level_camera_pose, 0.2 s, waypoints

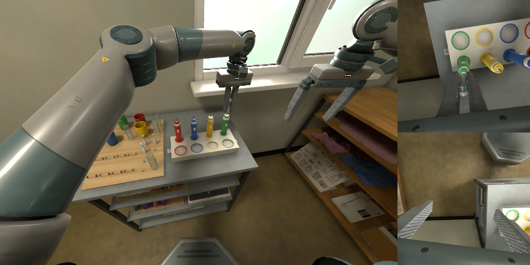R 378 284 366, 0 100 0, -100 0 -1, 128. L 135 351 514, -1 100 0, -98 -1 -19, 14. Base. Camera 1323, 0 70 71, 100 0 0
R595571341500600500400500499128 L534588378499600500402499481014 B500500500

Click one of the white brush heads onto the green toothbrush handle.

R595571342 L534591378499600500402500481000
